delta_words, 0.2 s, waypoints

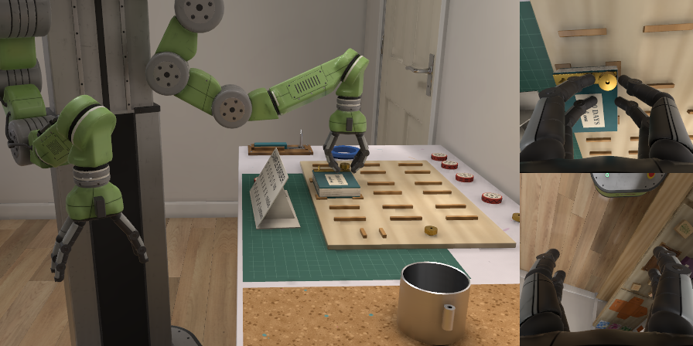R -285 460 907, 0 100 0, 88 0 47, 126, tips 18 -74 147, 18 74 147, -18 74 147, -18 -74 147. L 222 429 1389, 0 100 0, 100 0 -5, 31, tips 18 24 147, 18 -24 146, -18 -21 146, -18 21 146. Base. Camera 490, 0 31 95, 100 0 0

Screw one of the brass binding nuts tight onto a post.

R right 0 L right 15 up 1 away 7 ccw 54t500500500i500500500m500498500r500502501 B499501500
